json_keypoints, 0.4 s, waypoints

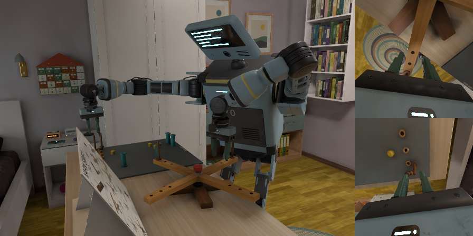R 479 -632 134, -2 -1 -100, 86 -50 -1, 30. L 404 49 99, 0 0 -100, -18 -98 0, 52. Base. Camera 1341 469 482, -81 -54 -22, -55 84 -3
{"right": {"points": [481.1, -630.6, 253.7, 457.3, -619.5, 133.9, 500.4, -644.7, 133.5]}, "left": {"points": [404.5, 48.9, 219.3, 397.5, 14.0, 99.2, 410.7, 84.5, 99.4]}, "base": [0.0, 0.0, 0.000]}

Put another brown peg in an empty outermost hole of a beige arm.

{"right": {"points": [479.9, -632.5, 165.7, 455.7, -621.3, 46.0, 498.8, -646.5, 45.4]}, "left": {"points": [405.2, 52.8, 178.4, 397.9, 18.3, 58.2, 411.8, 88.7, 58.6]}, "base": [0.1, 0.1, 0.000]}
